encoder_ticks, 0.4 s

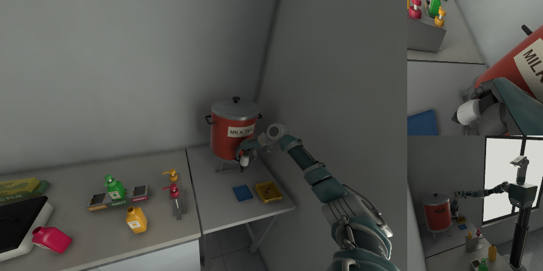R joints 35 56 -19 79 82 -75 -40, 571 -377 203, -1 0 -100, 75 66 0, 50, tips 15 14 124, 24 80 126, 7 79 125, -10 40 66, -22 39 60. Torso joints 846. Base. Camera 137 -31 723, 78 -22 -58, -28 -96 0
2446,2685,1834,2951,2978,1194,1591,50,15,14,124,24,80,126,7,79,125,-10,40,66,-22,39,60,846,0,0,2048

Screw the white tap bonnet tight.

2675,2572,1721,2638,3042,892,1029,49,15,16,124,24,78,126,7,78,125,-10,40,65,-21,39,59,846,0,0,2048
